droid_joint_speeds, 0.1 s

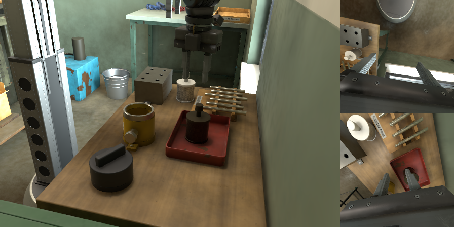R joints 92 25 -116 70 -66 10 -123, 617 -281 146, 1 0 -100, 98 -19 1, 44. L joints 104 17 -108 117 -71 5 -171, 442 118 242, 0 0 -100, 0 100 0, 110. Torso joints 884. Camera 738 -982 403, -23 85 -47, 96 27 4

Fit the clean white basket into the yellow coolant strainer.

[-0.06, -0.24, 0.18, 0.37, -0.09, -0.23, 0.57, 0.60, 0.00, 0.01, 0.00, 0.01, 0.00, 0.00, 0.00, 0.00, 0.000]
